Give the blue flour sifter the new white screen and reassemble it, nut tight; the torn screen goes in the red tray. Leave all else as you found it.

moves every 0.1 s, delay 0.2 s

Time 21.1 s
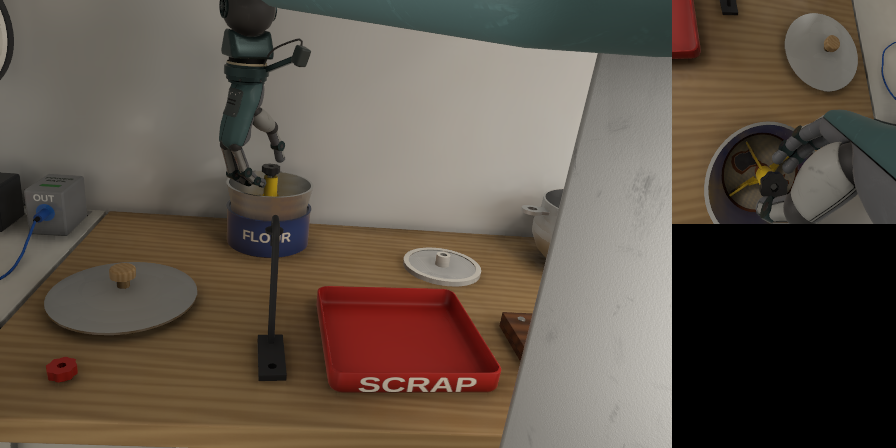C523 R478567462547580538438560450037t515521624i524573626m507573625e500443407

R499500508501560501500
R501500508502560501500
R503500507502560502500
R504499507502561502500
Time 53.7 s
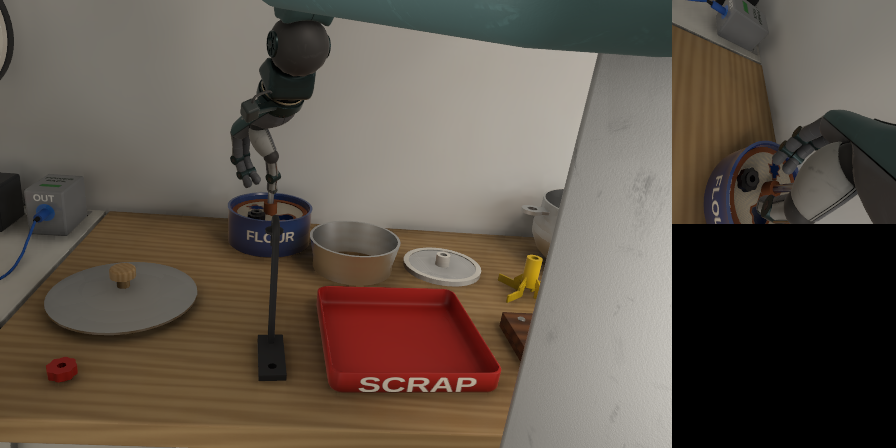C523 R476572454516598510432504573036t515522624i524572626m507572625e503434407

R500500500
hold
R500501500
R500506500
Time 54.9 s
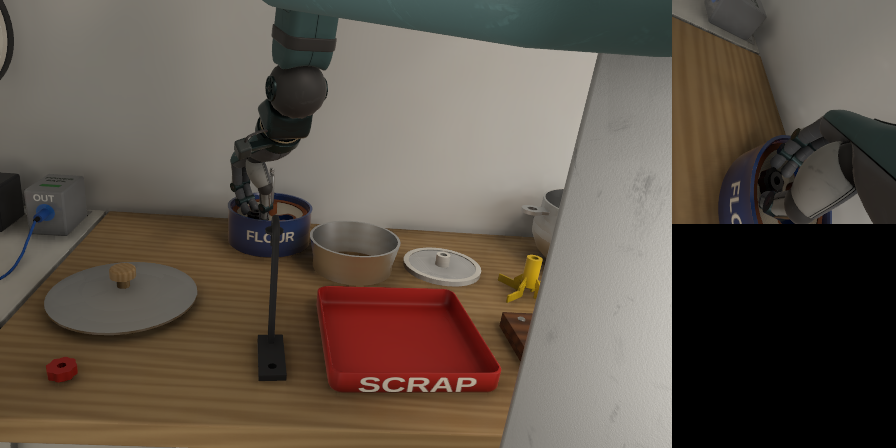C523 R475583455512599510436500577026t515526624i524566626m506567625e502446409

Rt501507499i500497499m500499499
Rt502513497i499496498m500498498
Rt501514496i499495498m500496498
R501501499t501513496i499492498m500494498
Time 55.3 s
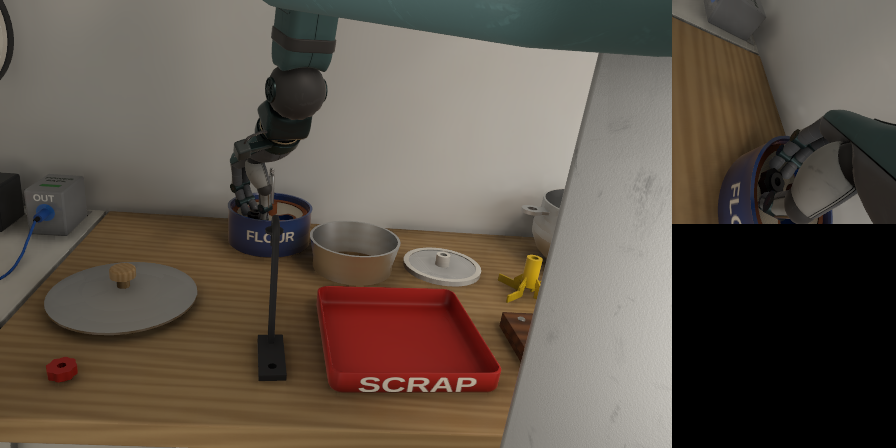C523 R475583456511599510436500577024t515526625i524565626m507566625e502446409

R501498499t501512497
R501492500
R500486500
R500483500
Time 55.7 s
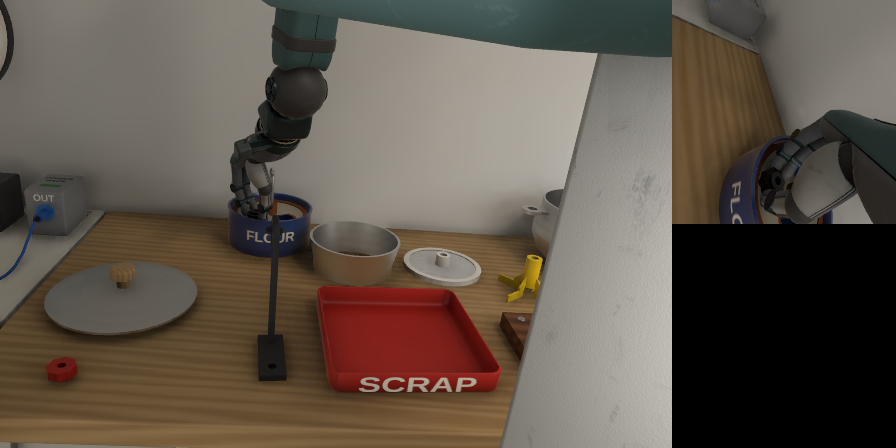C523 R475583455512599510436500577022t515528624i524565626m507565625e502446409

R500484500
R500490500
Rt501506498i500497499m499497499
Rt500503500i500498500m500498500
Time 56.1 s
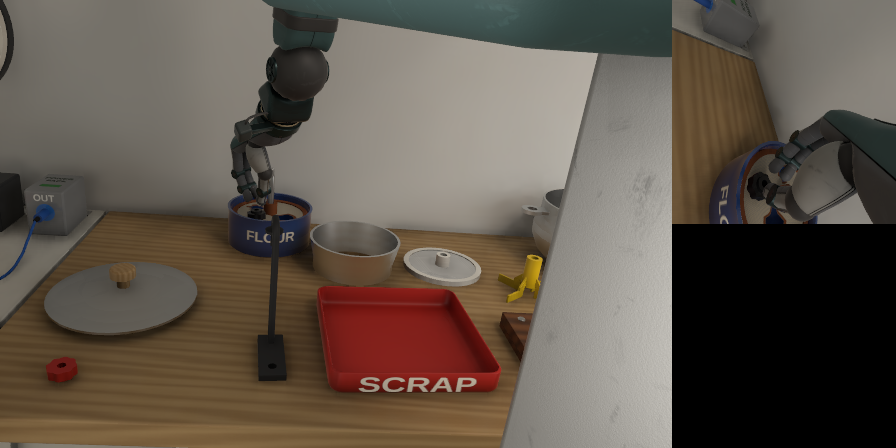C523 R475577455512599510436500577008t516537622i523558624m507561623e503440408

Rt499495503i501500501m500499502
Rt499495503
Rt499498502i501499501m500498501
Rt500503501i500497501m500496501
Rt500504500i500496500m500495500
Ri500497500m500498500
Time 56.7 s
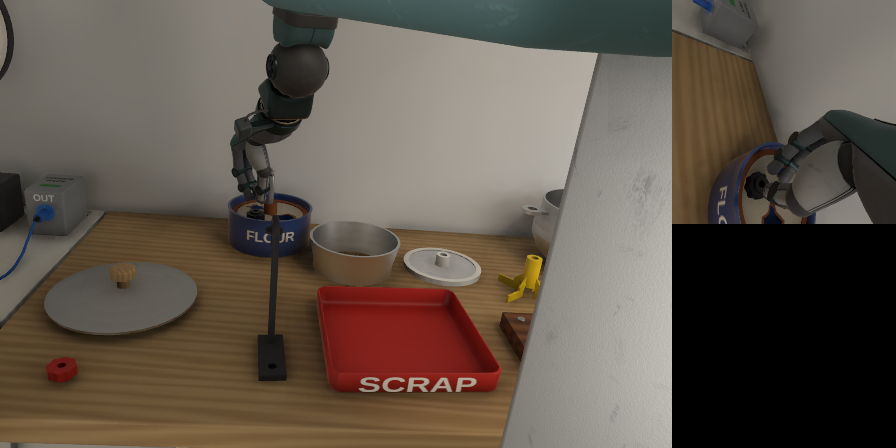C523 R475576455512599510436500577008t515535624i524557625m506559625e503439408

R500500502499505503500t500491500i500509500m500508500
R500501504497512508500t500493500i500508500m500507500
R500501504497513509500t500488500i500513500m500512500
Rt500488500i500512500m500512500
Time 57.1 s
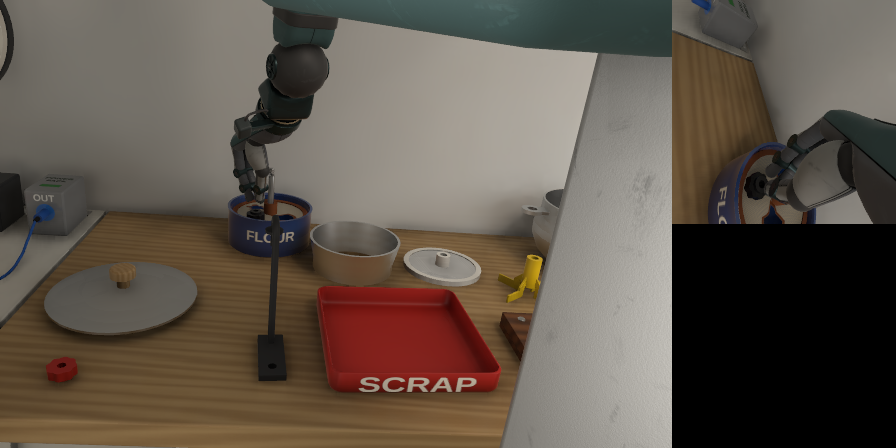C523 R475576455510599509437500578003t515538624i524555625m506557625e503439408

hold
R500500500500500500500m500505500
hold
hold
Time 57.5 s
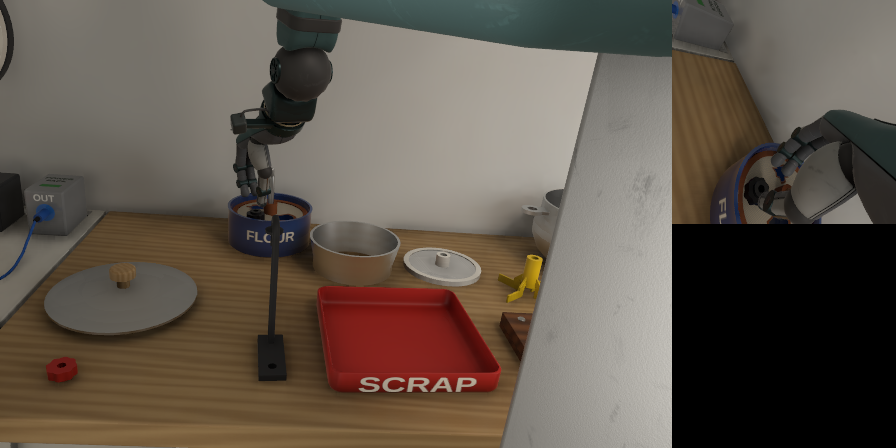C523 R475577456503600506447497585032t515524624i524570625m506571625e503440409

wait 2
R500505500
R500512500
R500516500
R500515500t500502500i500498500m500499500
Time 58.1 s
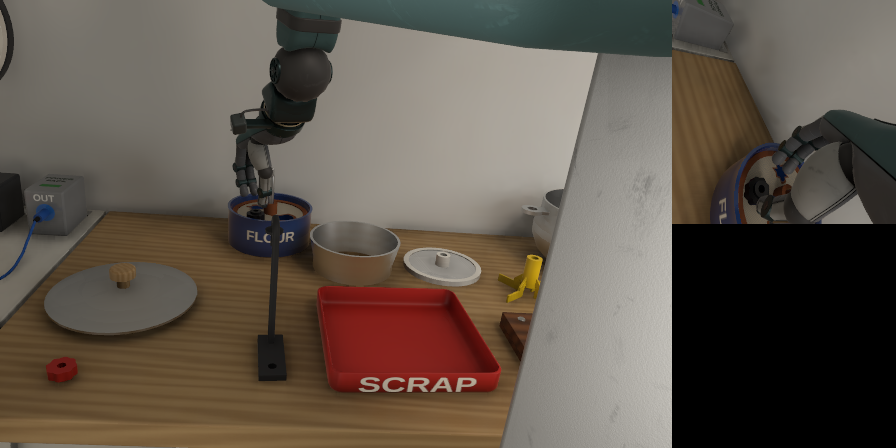C523 R475577456503600506447497585036t515521624i524572625m506572625e503441409

R501511500t500506500i500495500m500495500
Ri500495500
Rt500505500i500495500m500495500
Rt500505500i500495500m500495500
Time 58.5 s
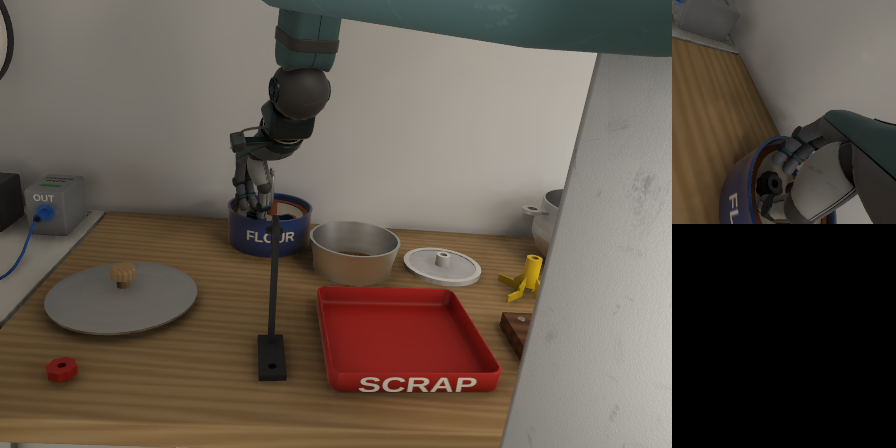C523 R475583456503600506447497585032t515523624i524570625m506571625e503446410

Rt500499500i500499500m500495500
Rt500501500i500499500m500499500
Rt501506499i499497499m500499499
R500501500t501512497i499495498m500497498
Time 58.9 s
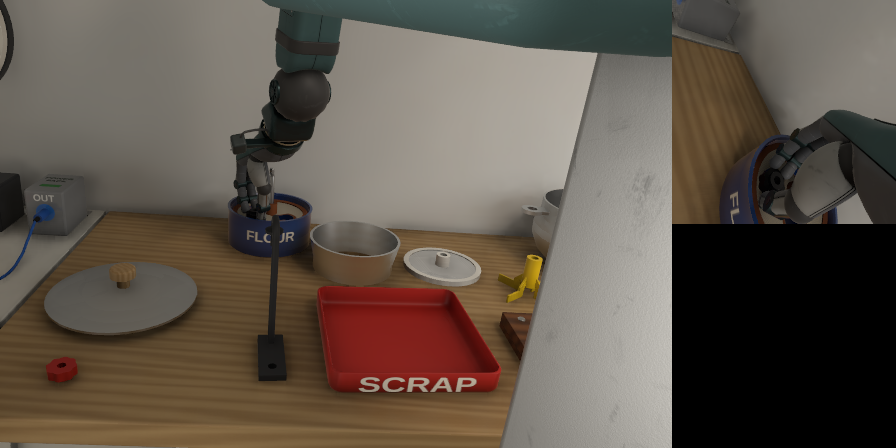C523 R475583456503600506447497585025t515525625i524566626m506565626e503447410

Rt501512497
Ri499494498m500495498
hold
Ri499493499
